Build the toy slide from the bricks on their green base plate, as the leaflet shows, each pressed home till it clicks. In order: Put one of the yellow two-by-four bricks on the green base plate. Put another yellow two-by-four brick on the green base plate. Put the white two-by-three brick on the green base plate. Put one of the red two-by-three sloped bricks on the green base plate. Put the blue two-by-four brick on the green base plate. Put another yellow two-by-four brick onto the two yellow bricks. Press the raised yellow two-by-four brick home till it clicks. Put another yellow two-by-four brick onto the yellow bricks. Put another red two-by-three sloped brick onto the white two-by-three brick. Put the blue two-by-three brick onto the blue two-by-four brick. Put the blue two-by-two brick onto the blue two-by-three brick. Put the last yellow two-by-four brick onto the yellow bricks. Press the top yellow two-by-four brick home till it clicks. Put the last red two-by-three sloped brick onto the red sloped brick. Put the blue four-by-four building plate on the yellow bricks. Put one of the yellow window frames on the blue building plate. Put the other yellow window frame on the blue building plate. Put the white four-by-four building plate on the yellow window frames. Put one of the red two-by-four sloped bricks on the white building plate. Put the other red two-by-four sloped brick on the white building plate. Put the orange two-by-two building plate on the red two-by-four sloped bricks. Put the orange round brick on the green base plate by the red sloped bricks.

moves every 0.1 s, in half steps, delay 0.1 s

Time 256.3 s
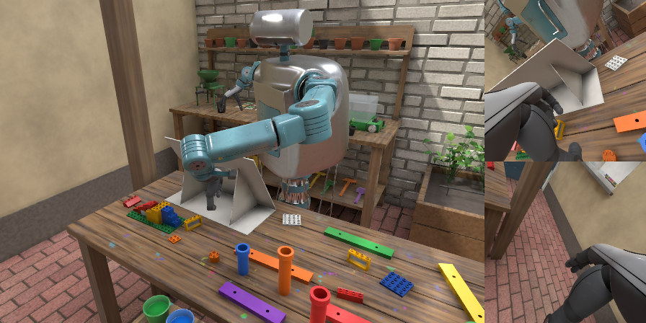C523 R480610690500600500401500488096t515488623i521606624m504606625e561589665 L483616441500600500489500401035t515488611i515419612m506457575e544553430

B478513569
B480513562
B483512554
B486509546
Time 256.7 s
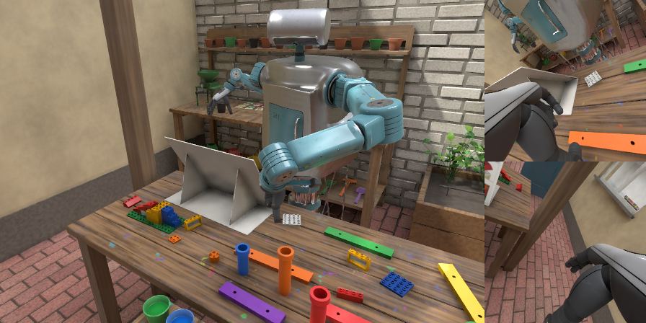C523 R467610670500600500406500467096t515488623i521606624m504606625e551589662 L522616427500600500511500401035t515488611i515419612m506457575e584553429

B489507536
B492505525
B496503513
hold
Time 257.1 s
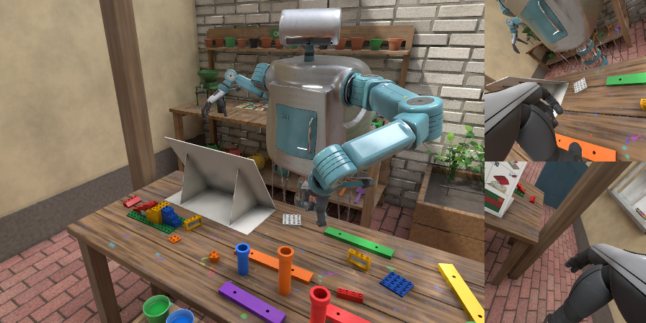C523 R462610658500600500410500456096t515488623i521606624m504606625e546589659 L544616423500600500522500402035t515488611i515419612m506457575e605553431

hold
hold
hold
hold
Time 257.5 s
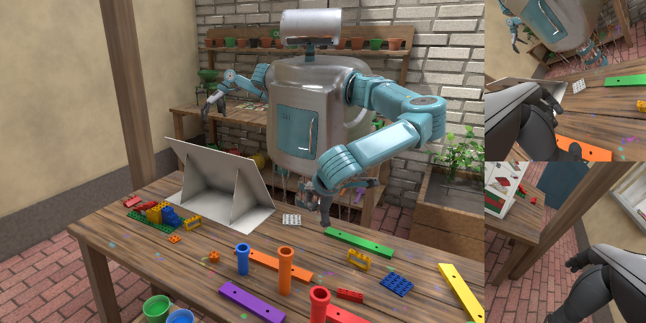C523 R461610657500600500410500456096t515488623i521606624m504606625e546589659 L545616423500600500522500403035t515488611i515419612m506457575e606553432

hold
hold
L528510496500494500500
L557522489500488500500
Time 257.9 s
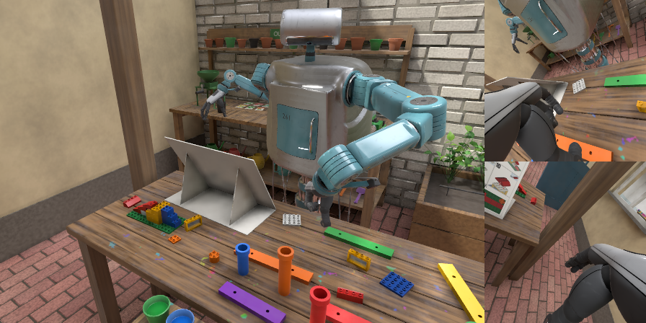C523 R461610657500600500410500456096t515488623i521606624m504606625e546589659 L546616422500600500523500403035t515488611i515419612m506457575e606553432

L583532483500484500500
L592538480500482500500
L599542480500480500500
L601546480500478500500
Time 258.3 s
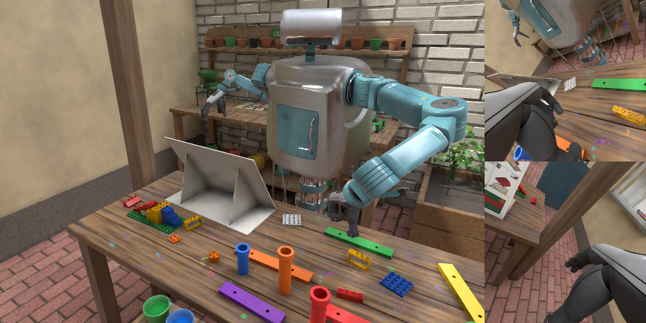C523 R462610657500600500410500456096t515488623i521606624m504606625e546589659 L563623419500600500534500406035t515488611i515419612m506457575e620555434

L603548481500478500500
L600550480500478500500
L597554481500478500500
L590560481500480500500
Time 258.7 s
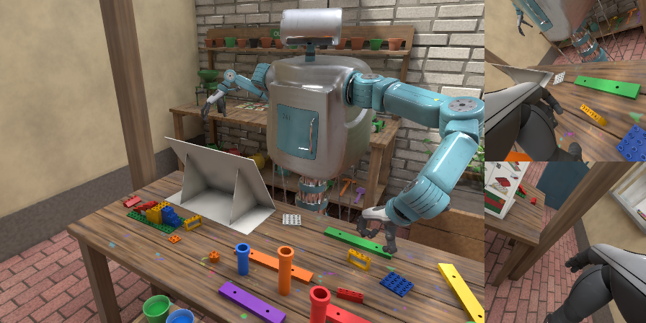C523 R462610657500600500410500456096t515488623i521606624m504606625e546589659 L584633415500600500549500413035t515488611i515419612m506457575e634557439

L577562485499482498500
L559560488499484498500
L536552493498488501500
L516542497498494501500
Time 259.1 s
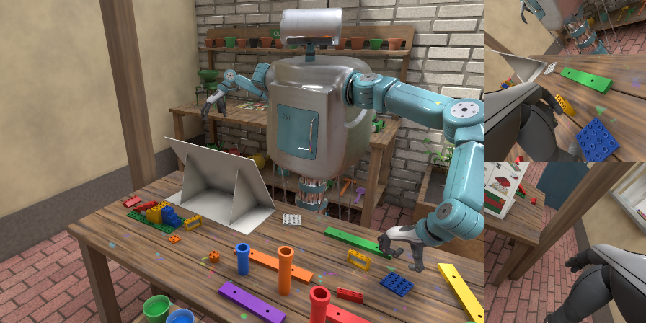C523 R462610657500600500410500456096t515488623i521606624m504606625e546589659 L599646412500600500560500420035t515488611i515419612m506457575e639559441

L504528499
L500514500
L500504500
hold
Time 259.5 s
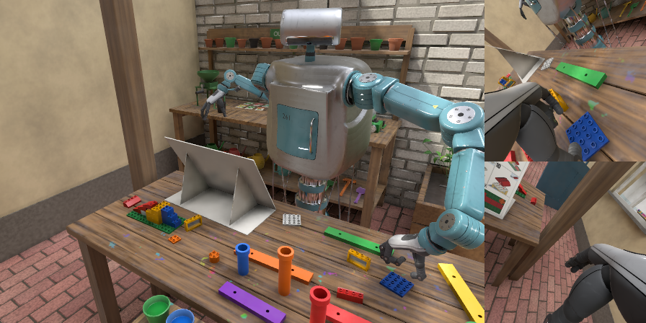C523 R461610657500600500410500456096t515488623i521606624m504606625e546589659 L600651412500600500561500421035t515488611i515419612m506457575e637561441

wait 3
L498500501
hold
hold
L498500501
Le494494495
hold
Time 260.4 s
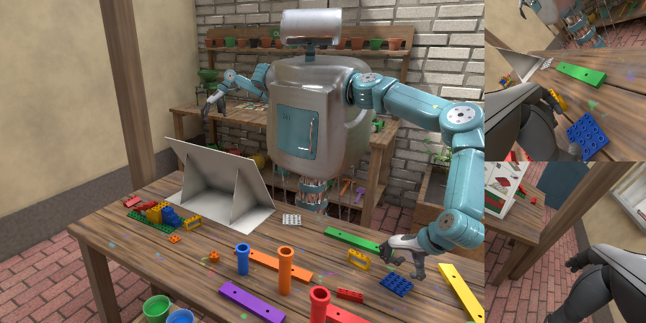C523 R462610657500600500410500456096t515488623i521606624m504606625e546589659 L600651412500600500561500421035t515488611i515419612m506457575e637561441

L499508498500498500500
L502526499
L502538499
L502540499502500499500
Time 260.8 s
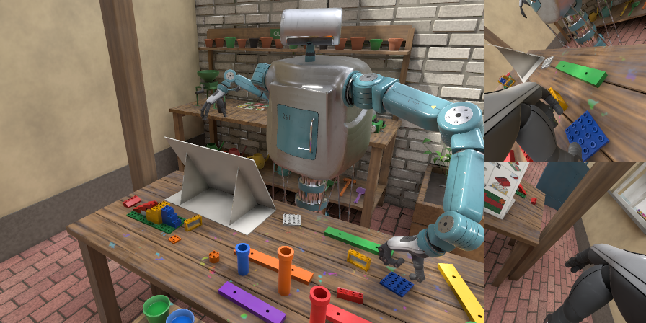C523 R462610657500600500410500456096t515488623i521606624m504606625e546589659 L600653412500600500562500421035t515488611i515419612m506457575e635562440

L502534499
L500526500
L500518500
L500512500
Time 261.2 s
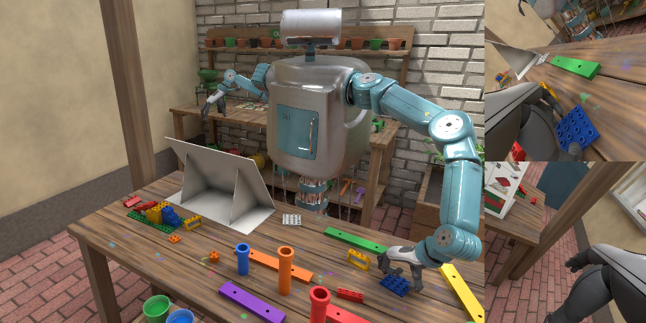C523 R462610657500600500410500456096t515488623i521606624m504606625e546589659 L600660412500600501562501421035t515488611i515419612m506457575e631566439

L500510500t501495495i501505495
L500508500
L500508500i501504497
Lt499500500i500499500
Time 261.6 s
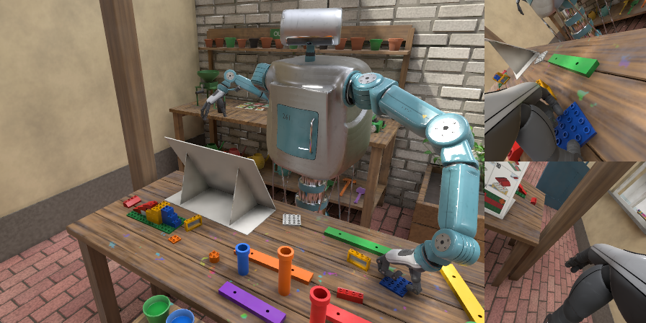C523 R462610657500600500410500456096t515488623i521606624m504606625e546589659 L600663412500600501562500421030t516484608i516422608m506457575e630568438

Lt499498500i500503500m500500498
Lt500495500i501506499m500500497
Lt500493499i501508498m500500497
Lm500500497
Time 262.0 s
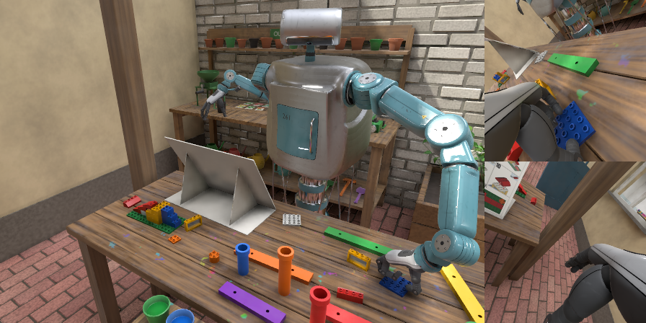C523 R462610657500600500410500456096t515488623i521606624m504606625e546589659 L600663412500600501562500421030t516484607i516422608m506457573e629568438

L500498500m500500497
L500492500m500500497
L499476498m500500497
L499454498
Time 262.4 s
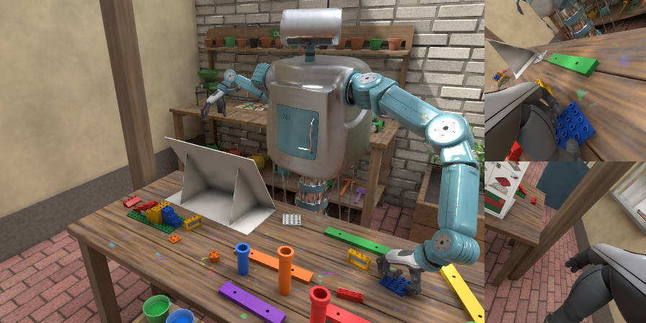C523 R462610657500600500410500456096t515488623i521606624m504606625e546589659 L600662412500600501562500421030t516484608i516422608m507457569e630568438

L500430500t501493499m500500497
L501410502
L500406500m500500497
L500414500
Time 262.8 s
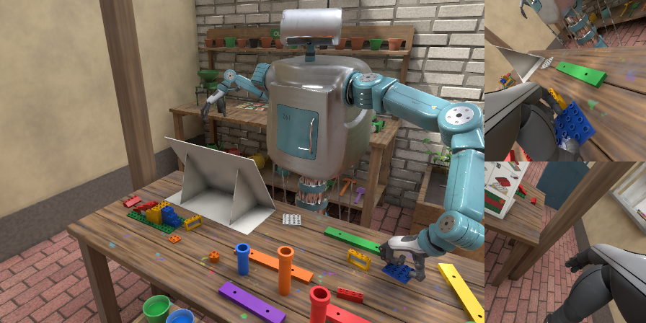C523 R462610657500600500410500456096t515488623i521606624m504606625e546589659 L600649412500600500562500421030t516484608i516422608m507456566e638560441

L500438500
L500470500m500499499
hold
hold
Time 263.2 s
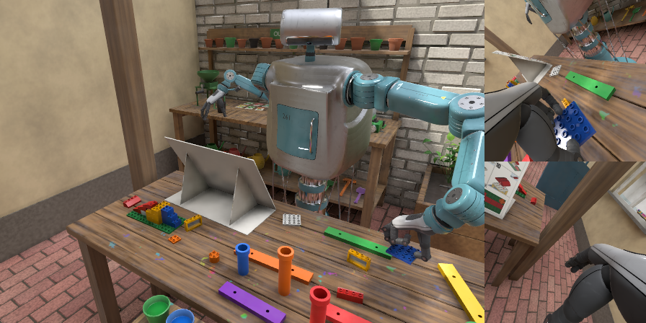C523 R462610657500600500410500456096t515488623i521606624m504606625e546589659 L600636412500600500562500421030t516484608i516422608m507456564e643556444

hold
hold
B501497500
B505490500
B509480499
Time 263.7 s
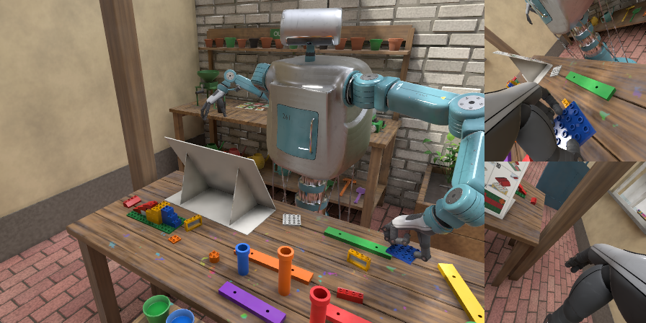C523 R461610657500600500410500456096t515488623i521606624m504606625e546589659 L600636412500600501562500421030t516484608i516422608m507456563e643556444

B514469499
B518460499
B522452499
B524447498
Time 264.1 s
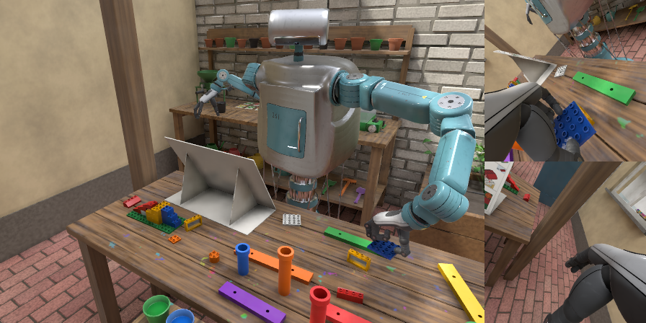C523 R449610663500600500410500456096t515488623i521606624m504606625e534589665 L587636417500600501561501421030t516484608i516422608m507456563e630556449

B526443498
B526441498
B526441499
B525443499
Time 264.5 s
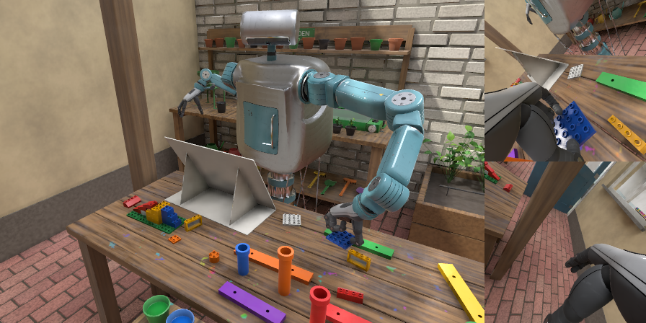C523 R425610675500600500410500457096t515488623i521606624m504606625e510589676 L562636428500600501561500421030t516484608i516422608m507456563e605556460

B524448499
B521454498
B517462499
B513471499
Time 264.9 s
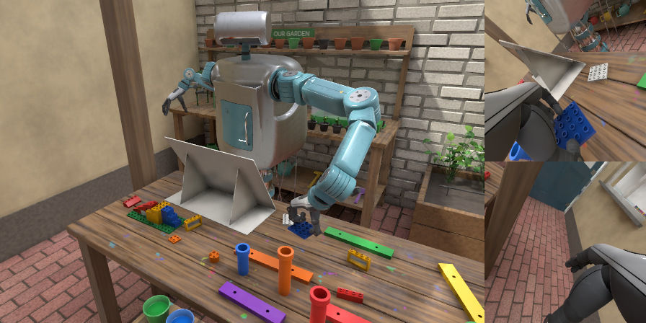C523 R402610686500600500410500457096t515488623i521606624m504606625e487589687 L538636439500600500561500421030t516484608i516422608m507456563e582556471

B509481499
B504491500
hold
hold
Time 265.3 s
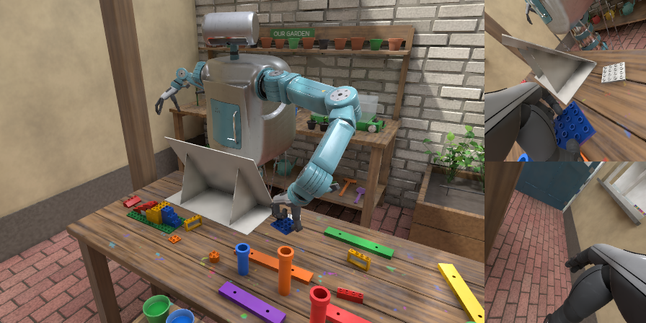C523 R393610691500600500410500457096t515488623i521606624m504606625e478589691 L528636444500600500561500420030t516484608i516422608m507456563e572556475

hold
hold
hold
hold
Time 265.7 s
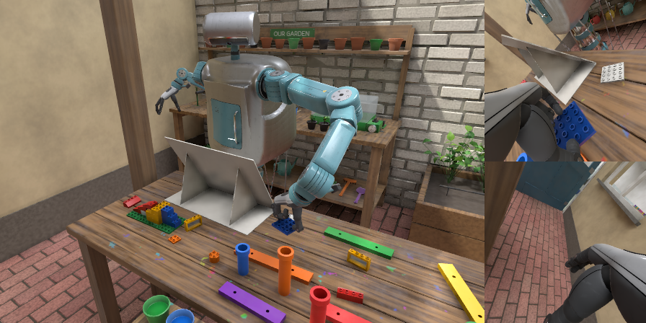C523 R394610690500600500410500457096t515488623i521606624m504606625e478589691 L529636443500600501561500420030t516484608i516422608m507456563e573556475

L485480507500498500500
L468460517500496500500
L442464529500494500500
L420482538500492500500
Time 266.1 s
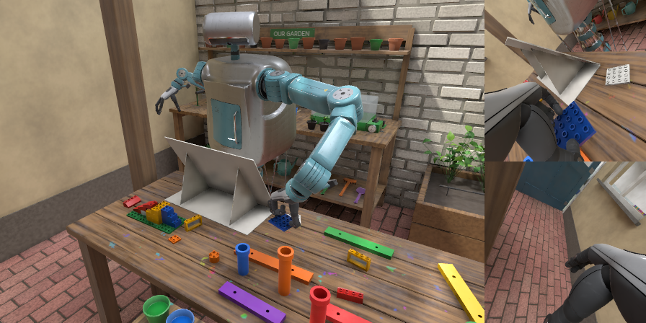C523 R394610690500600500410500457096t515488623i521606624m504606625e478589691 L526632445500600500562500421030t516484608i516422608m507456563e574555476

L405496545500492500500
L402498548501492502500
L403500550501492502500
L402500548500492500500
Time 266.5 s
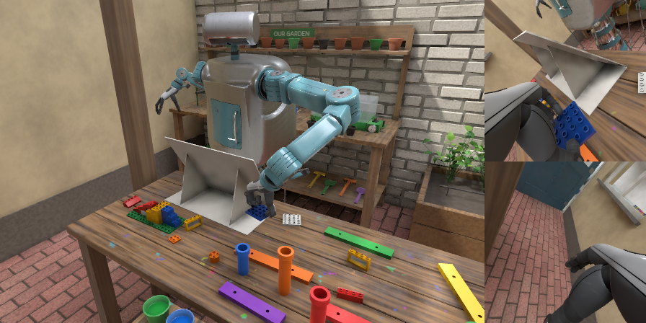C523 R394610690500600500410500457096t515488623i521606624m504606625e478589691 L508629454500600500566500425030t516484608i516422608m507456563e571555474

L402500548500492500500
L402500548501492502500e451504478
L402500548501490502500
L402498548501490502500
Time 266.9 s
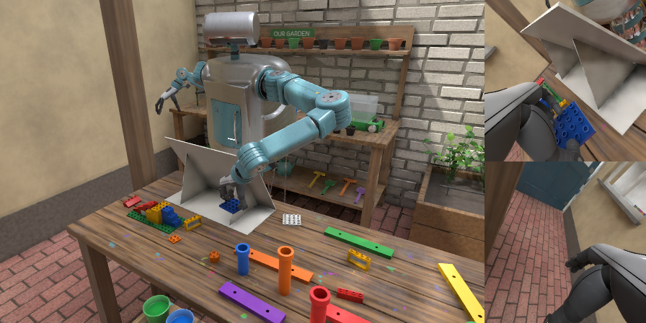C523 R394610690500600500410500457096t515488623i521606624m504606625e478589691 L487630464501600500570500429030t516484608i516422608m507456563e562557469

L402500548501492502500
L402500548498492501500
L402500548498492501500e419502484
L402498548501492502500e414498487
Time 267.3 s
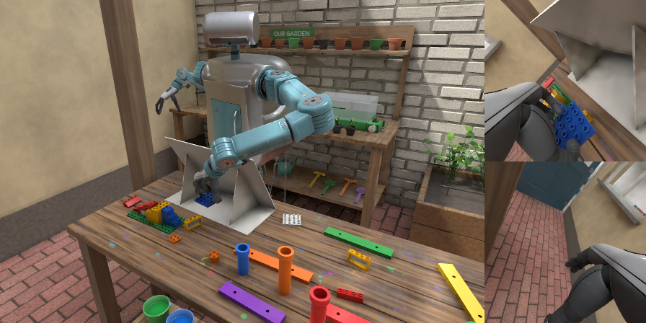C523 R394610690500600500410500457096t515488623i521606624m504606625e478589691 L466630474501600500575500434030t516484608i516422608m507456563e548559465

L403498545501492502500
L404500547500492500500
L404500547498492501500
L402502548499492503500e407500511
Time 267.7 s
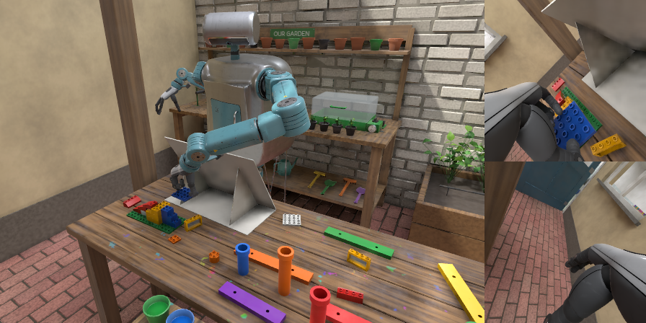C523 R394610690500600500410500457096t515488623i521606624m504606625e478589691 L446629484501600500578500438030t516484608i516422608m507456563e530559463

L406510547501492502500e407502517
L411520543501492502500
L431538534500492500500
L453552523498494501500
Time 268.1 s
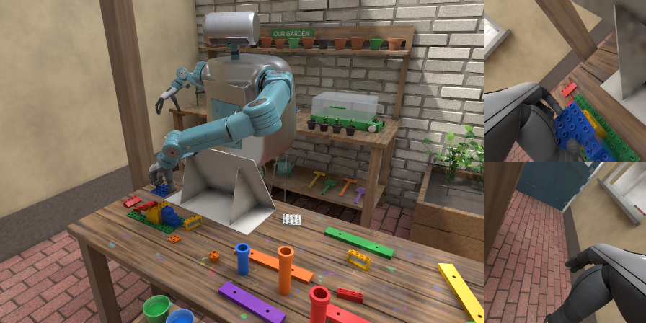C523 R394610690500600500410500457096t515488623i521606624m504606625e478589691 L426632493500600500582500443030t516484608i516422608m507456563e510560467

L476552512499496503500
L492542502
L499526498500498500500
L500512500
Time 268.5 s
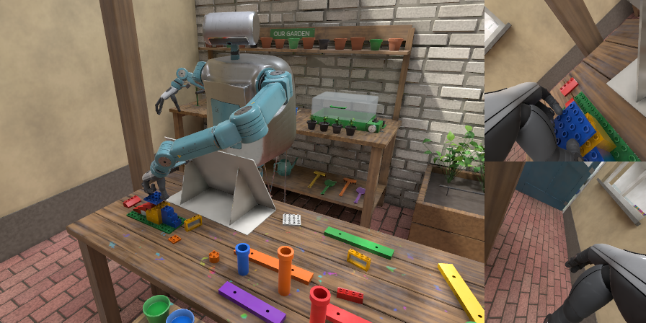C523 R394610690500600500410500457096t515488623i521606624m504606625e478589691 L419642496500600500584500445030t516484608i516422608m507456563e503566470

L500504500
hold
hold
hold
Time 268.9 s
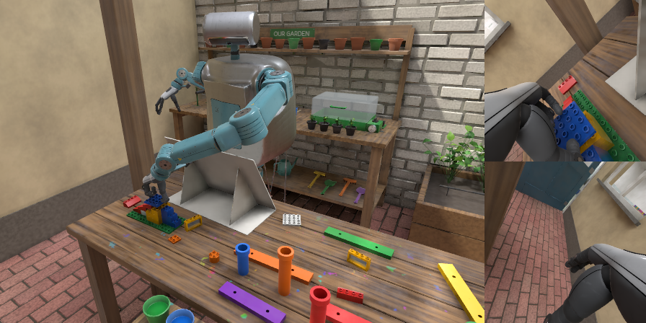C523 R394610690500600500410500457096t515488623i521606624m504606625e478589691 L419643496500600500584500446030t516484608i516422608m507456563e503567471

hold
hold
hold
L502500499
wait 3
L499502498500504500500
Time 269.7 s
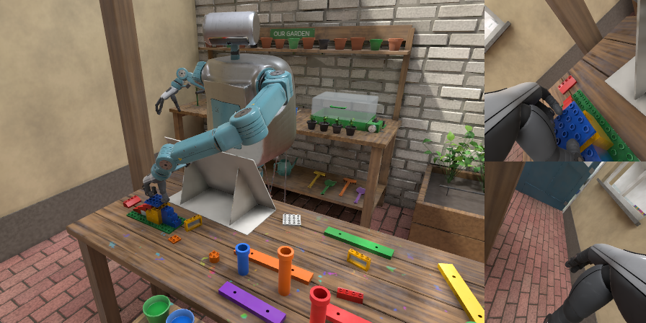C523 R394610690500600500410500457096t515488623i521606624m504606625e478589691 L419643496500600500584500446030t516484608i516422608m507456563e503567471

L499504498500506500500
L500508500
L500510500499502498500
L500510500
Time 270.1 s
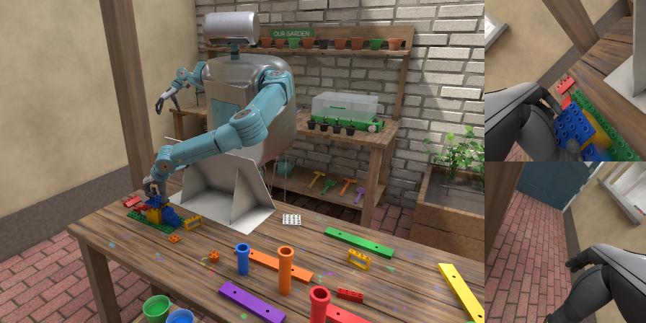C523 R394610690500600500410500457096t515488623i521606624m504606625e478589691 L419644496500600500582500443030t516484608i516422608m507456563e503569471

L500508500
L497506499
hold
L500500500
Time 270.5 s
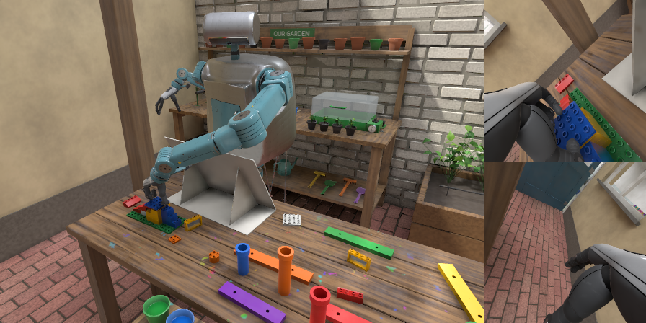C523 R394610690500600500410500457096t515488623i521606624m504606625e478589691 L419646496501600500582499443030t516484608i516422608m507456563e502570472

L501502502
L503502501
L502504499
L501508497499500496500
L499516498496500495500
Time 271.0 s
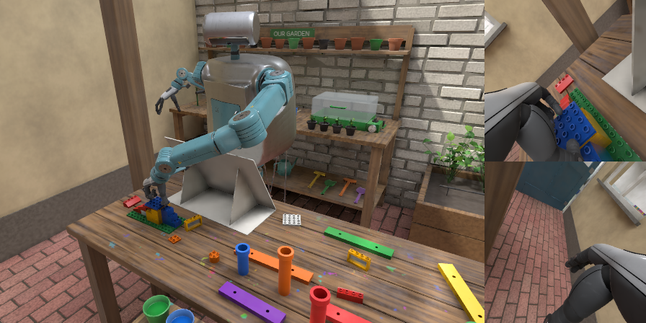C523 R394610690500600500410500457096t515488623i521606624m504606625e478589691 L419646496501600500582499443030t516484608i516422608m507456563e502570472

L501524497496500493500e483498507
L503530497496500495500i501506500m500499499
L503530497
hold
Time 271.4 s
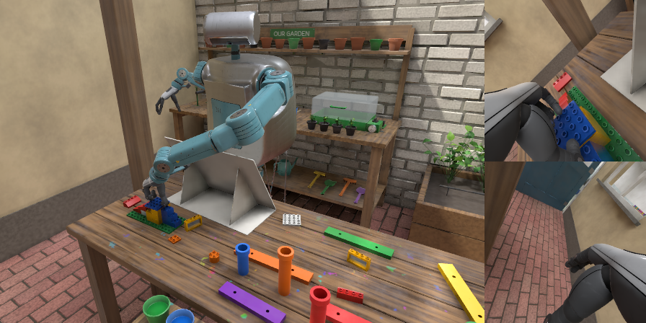C523 R394610691500600500410500457096t515488623i521606624m504606625e478589691 L419647496504600498582496443031t517485607i516423607m507455563e500569473

hold
hold
L505528496503500501500
L505530496503500503500
L505528496503500503500
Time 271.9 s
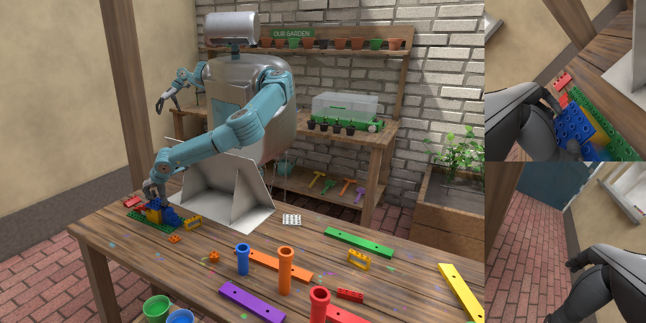C523 R394610691500600500410500457096t515488623i521606624m504606625e478589691 L419647496502600498582498443031t517485607i517423607m506455562e500569472

L503528497503500501500
hold
hold
hold
L504530499499500496500
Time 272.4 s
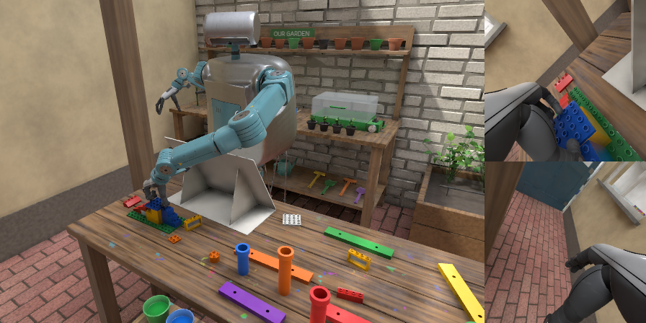C523 R394610691500600500410500457096t515488623i521606624m504606625e478589691 L419647496500600499582499443031t517484607i517422607m506455562e501570472

hold
L504530499502500499500
L504530499506500505500
hold
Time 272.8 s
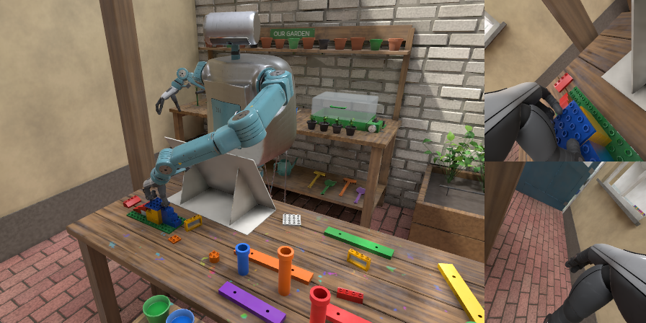C523 R394610691500600500410500457096t515488623i521606624m504606625e478589691 L419647496500600499582500443031t517484607i517422607m506455562e501570472

L501530497499500498500
L502526499498500494500
L502520499
L504516499
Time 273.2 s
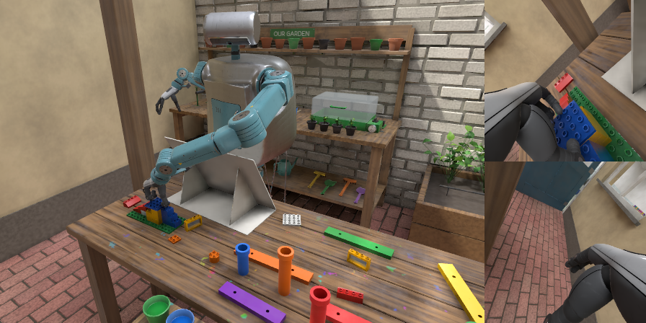C523 R394610691500600500410500457096t515488623i521606624m504606625e478589691 L419647496501600499582499443031t517484607i517422607m506455562e502570472

L504510499502500499500
L504506499
L501502497t500494499i501505499
Lt500498500i500502500
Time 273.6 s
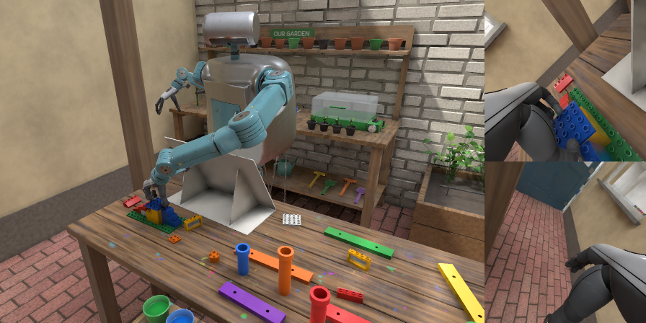C523 R394610690500600500410500457096t515488623i521606624m504606625e478589691 L419647496500600500582500443031t516484608i516422608m506455562e502570472

L502502499t500501500i500500499
Lt500502502i500499501
Li500498503
Lt500503504
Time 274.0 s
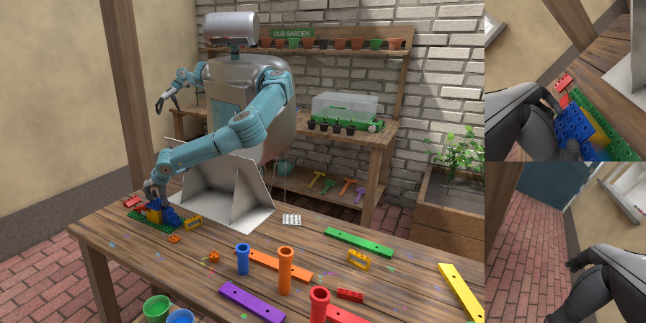C523 R394610690500600500410500457096t515488623i521606624m504606625e478589691 L419647496501600500582499443031t516484608i516421608m506455562e502570472

Lt500504503
Li499498502
L501504497t499504502i499498501
L501488497t499504503
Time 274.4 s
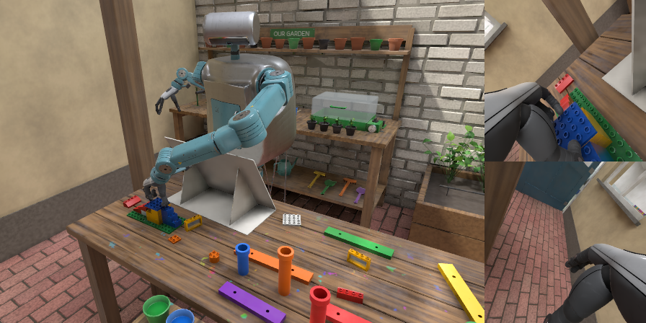C523 R394610690500600500410500457096t515488623i521606624m504606625e478589691 L419646496501600500582499443033t516485610i516421611m506455562e502570472

L501470497t500504503
L500454500t500501500i500499501m500501502
L501454502t500499498m500501506e501468491
L499472503
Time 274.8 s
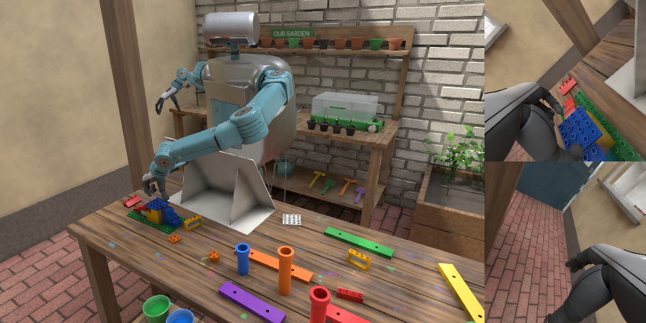C523 R394610690500600500410500457096t515488623i521606624m504606625e478589691 L420639496501600500582499443037t516489613i515418612m507455564e503567470

L500490500m500500506
Lm500500506
Lm500501505
hold
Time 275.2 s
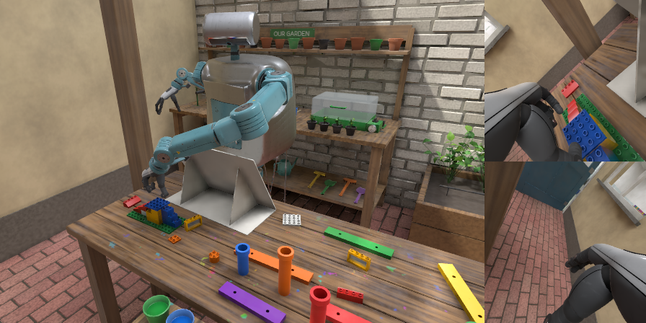C523 R394610690500600500410500457096t515488623i521606624m504606625e478589691 L420637496501600500582499443036t516488611i515418612m507456572e503563470

Lt500500501i500499501m500500502
Lt500504506i501494507m499499512
Lt501512511i503485512m498490532
Lt500519511i505482510m499462546
Lt498519506i506487505m501441537
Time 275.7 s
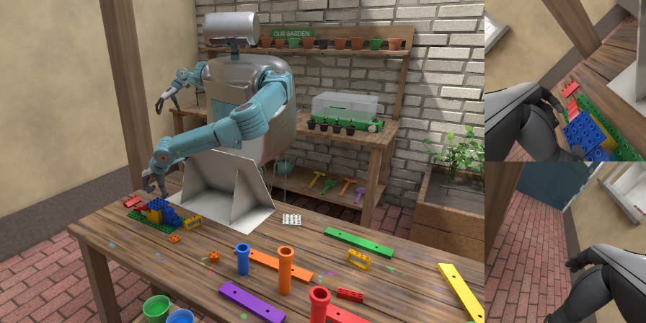C523 R394610690500600500410500457096t515488623i521606624m504606625e478589691 L420637496501600500582499443045t516493617i516410620m506456588e503564470

Lt502513501i506495501m502455518
Lt500505499i504496499m502474502
Lt500502499i502497499m500489499
Lm500493500
